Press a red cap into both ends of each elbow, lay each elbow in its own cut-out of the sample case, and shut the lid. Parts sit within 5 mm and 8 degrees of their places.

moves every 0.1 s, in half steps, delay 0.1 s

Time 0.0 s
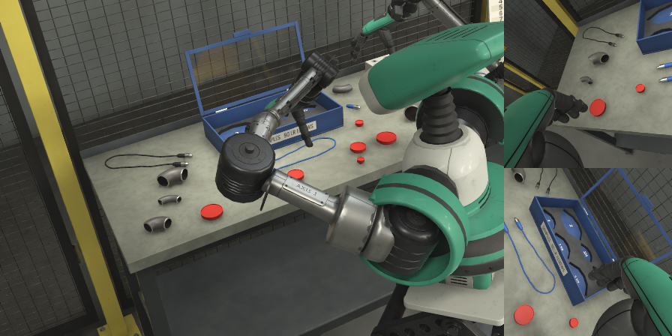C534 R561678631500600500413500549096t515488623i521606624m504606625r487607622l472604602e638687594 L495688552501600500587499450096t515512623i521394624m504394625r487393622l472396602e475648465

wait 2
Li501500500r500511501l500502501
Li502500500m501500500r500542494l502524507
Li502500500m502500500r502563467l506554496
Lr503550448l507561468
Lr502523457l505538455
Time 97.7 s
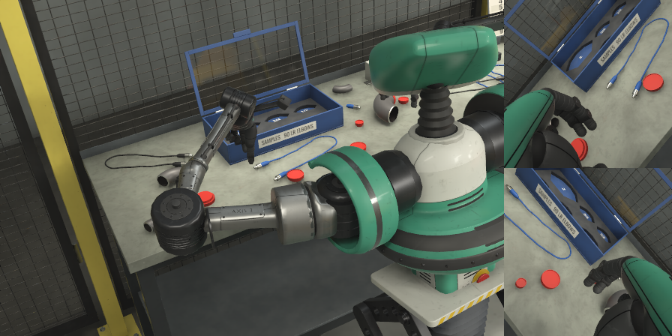C534 R577701614500600500432500573077t515501625i523593625m506592625r490540566l478539559e660631554 L474701563500600500508500400040t515480625i524426625m506425625r490460566l479461560e442670461

B486520438
B484522432
B483523426
B482524422
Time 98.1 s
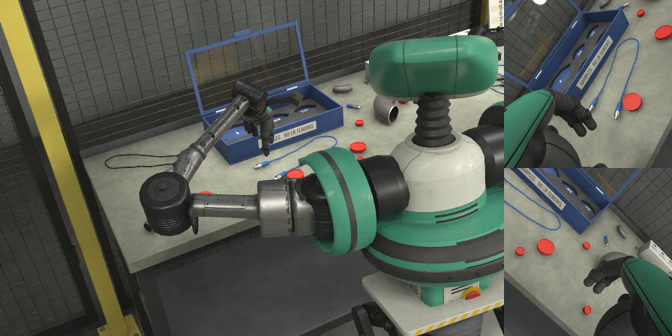C534 R600701599500600500450500587077t515501625i523593625m506592625r490540566l478539559e668631518 L488701571500600500486500401040t515480625i524426625m506425625r490460566l479461560e434670480

B481525419
B480526418
B481527418
B481527418
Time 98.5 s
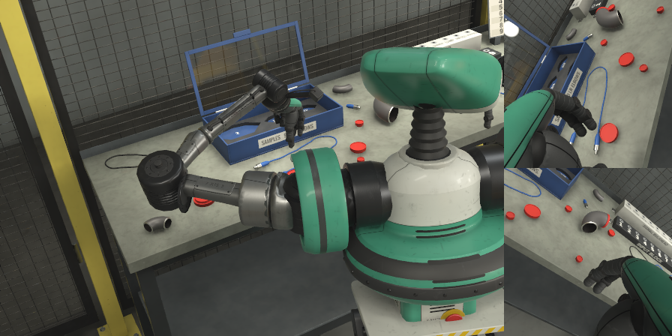C534 R618701579500600500469500595077t515501625i523593625m506592625r490540566l478539559e669631491 L503701576500600500465500406040t515480625i524426625m506425625r490460566l479461560e432670495

B481525420
B482524423
B483523427
B484521432
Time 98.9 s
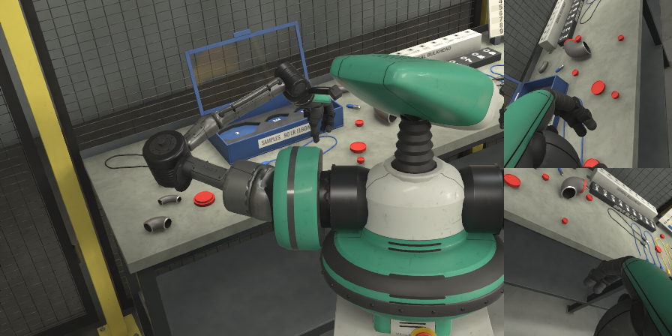C534 R633701553500600500492500600077t515501625i523593625m506592625r490540566l478539559e661631455 L520701577500600500444500417040t515480625i524426625m506425625r490460566l479461560e432670516

B485519439
B487517446
B489515454
B491512462
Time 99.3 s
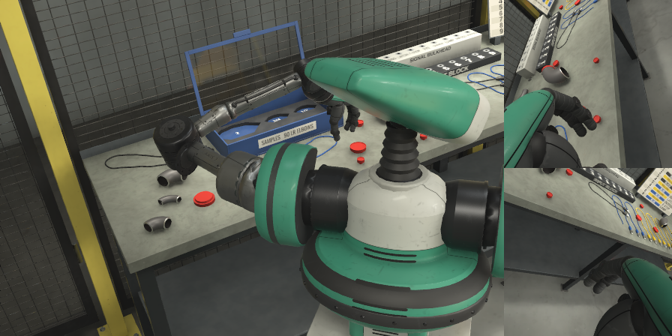C534 R640701532500600500510500599077t515501625i523593625m506592625r490540566l478539559e650631429 L533701575500600500430500428040t515480625i524426625m506425625r490460566l479461560e436670531

B493509471
B495505481
B497502491
hold
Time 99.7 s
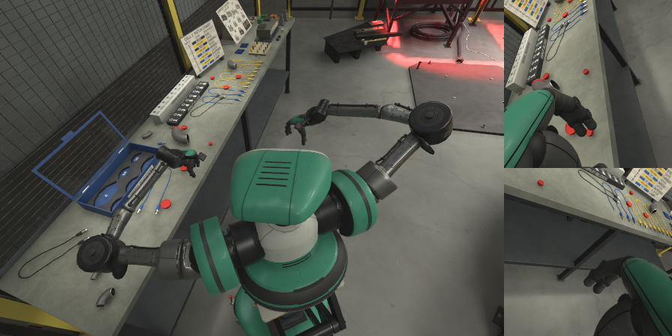C550 R531689448500600500440500580077t515501625i523593625m506592625r490540566l478539559e608619377 L423689408500600500497500400040t515480625i524426625m506425625r490460566l479461560e380658311

hold
hold
hold
hold
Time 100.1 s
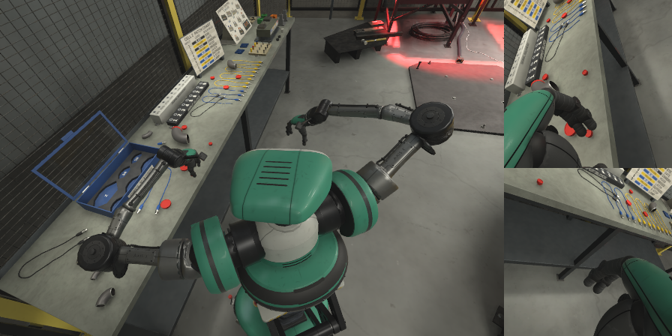C550 R531689448500600500440500580077t515501625i523593625m506592625r490540566l478539559e609619376 L423689408500600500497500400040t515480625i524426625m506425625r490460566l479461560e381658311

hold
hold
L508516498498504502500
L518536497496510504500
L530562495494518508500
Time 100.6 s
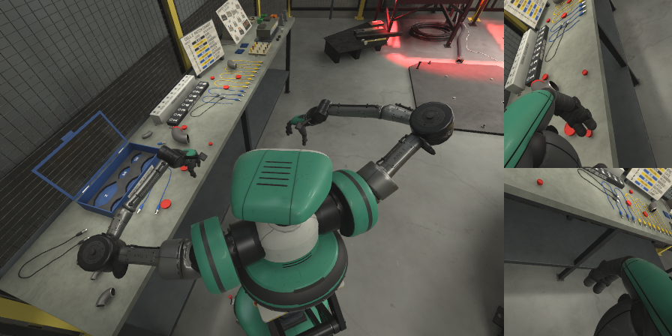C550 R531689448500600500440500580077t515501625i523593625m506592625r490540566l478539559e609618376 L424690408500600499496499400040t515480625i524426625m506425625r490460566l479461560e381659311

L540584492492524510500
L546596490493528512500
L548598488493528512500
L546598488493530514500e505520534
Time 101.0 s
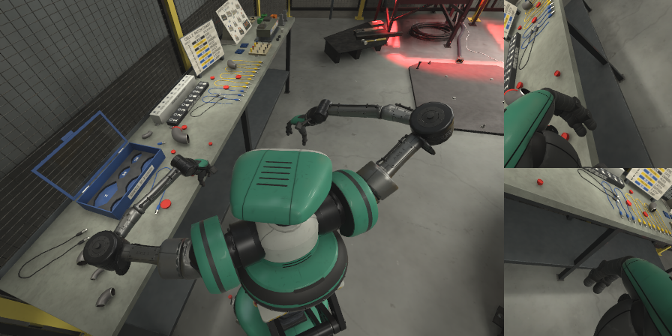C550 R531689448500600500440500580077t515501625i523593625m506592625r490540566l478539559e609618376 L431707406492600495480494402040t515480625i524426625m506425625r490460566l479461560e381663315

L541600486491530514500
L537600484491530512500
L531602481491530512500
L523604477491530514500
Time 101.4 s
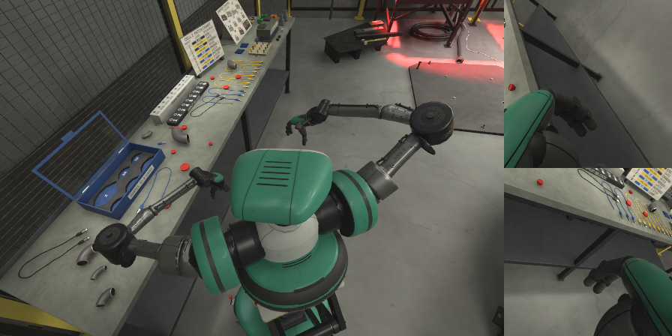C550 R531689448500600500440500580077t515501625i523593625m506592625r490540566l478539559e609618376 L440728403481598491460484410040t515480625i524426625m506425625r490460566l479461560e382668323

L517604473491532514500e509530524
L511604472493532514500e509528520
L503602468493532514500e511530514
L492600464491532514500e508530508
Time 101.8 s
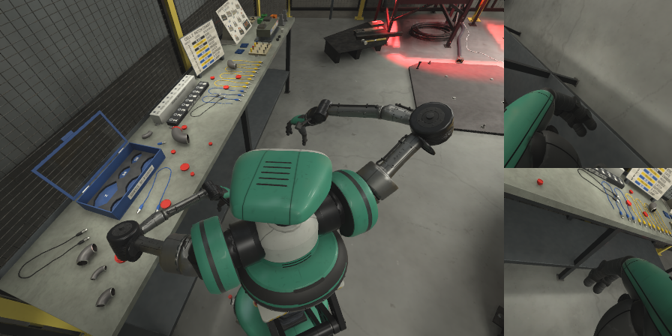C550 R531689448500600500440500580077t515501625i523593625m506592625r490540566l478539559e609619376 L443751397468594491442473423040t515480625i524426625m506425625r490460566l479461560e384675328

L486598461491532512500e508528506
L478598457491530512500e508526502
L472594457491530514500
L466594455491530514500
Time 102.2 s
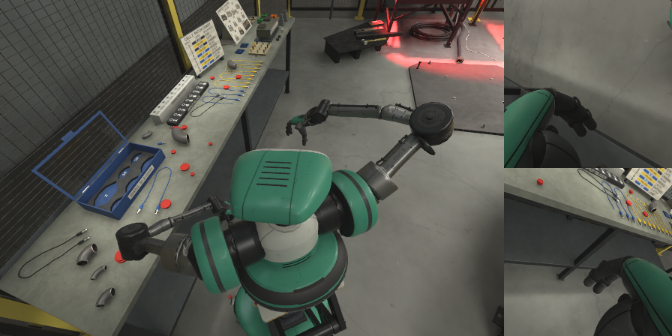C550 R531689448500600500440500580077t515501625i523593625m506592625r490540566l478539559e609619376 L440772389457590493429462440040t515480625i524426625m506425625r490460566l479461560e386681330

L464592453493530512500
L462590454493530512500
L460588454491530512500
L460588454491528512500e512526509
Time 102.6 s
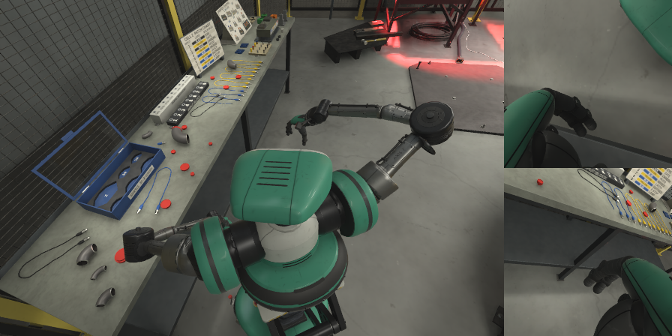C550 R531689448500600500440500580077t515501625i523593625m506592625r490540566l478539559e609618376 L431794379446584499422450462040t515480625i524426625m506425625r490460566l479461560e389688330

L462590454493528512500e516528511
L462590454493530512500e520534511
L460588454493530512500e522538511
L460588454491530512500e526544509
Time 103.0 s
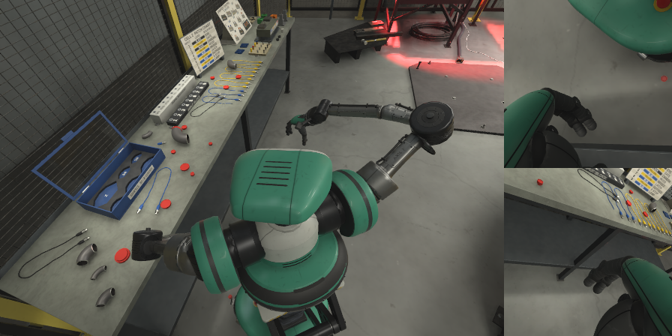C550 R531689448500600500440500580077t515501625i523593625m506592625r490540566l478539559e609618376 L423811370440580505421442480040t515480625i524426625m506425625r490460566l479461560e392693332

L460588454491530512500e530552495
L462588454493530512500
L462588452493528512500
L462586454493528514500e550560490
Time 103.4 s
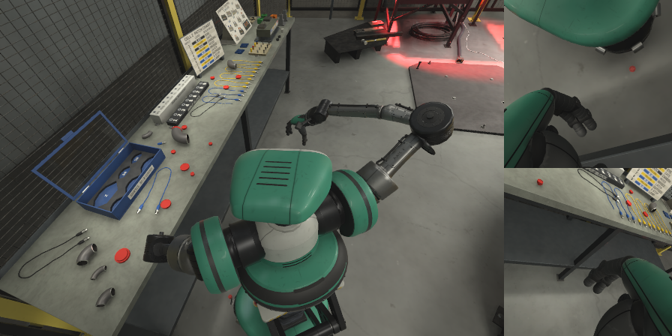C550 R531689448500600500440500580077t515501625i523593625m506592625r490540566l478539559e609619376 L414831360434574514425434502040t515480625i524426625m506425625r490460566l479461560e398704332

L464582455493528512500e554560488
L472564465494522508500e548548492
L481542479496514506500e536534490
L490520490
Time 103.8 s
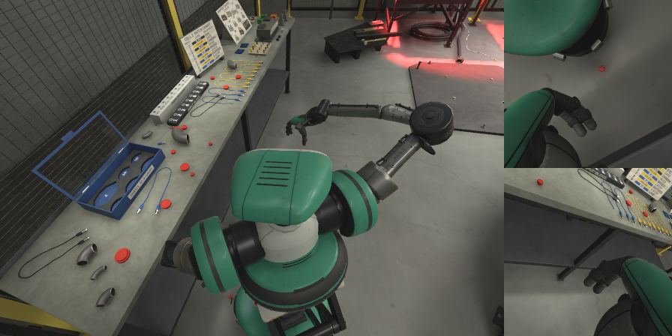C550 R531689448500600500440500580077t515501625i523593625m506592625r490540566l478539559e609619376 L406849351432569524434427520040t515480625i524426625m506425625r490460566l479461560e411718330

L496504494498502500500
L500498500
hold
Li498493500m498495500
